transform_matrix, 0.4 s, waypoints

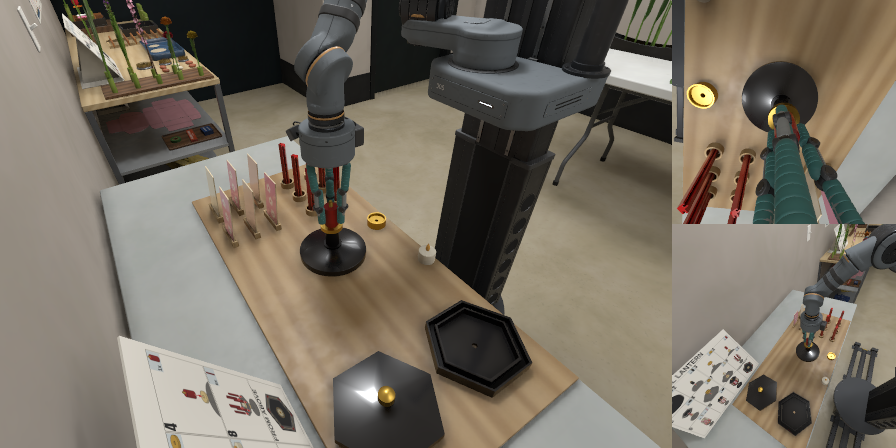R 504 47 119, 0 0 -100, 50 86 0, 29. Base. Camera 808 582 594, -39 -67 -63, -85 53 -3
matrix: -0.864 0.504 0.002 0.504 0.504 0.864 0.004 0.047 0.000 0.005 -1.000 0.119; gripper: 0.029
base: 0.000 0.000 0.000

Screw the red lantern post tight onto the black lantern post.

matrix: -0.836 0.548 0.001 0.504 0.548 0.836 0.005 0.047 0.002 0.004 -1.000 0.119; gripper: 0.019
base: 0.000 0.001 0.000
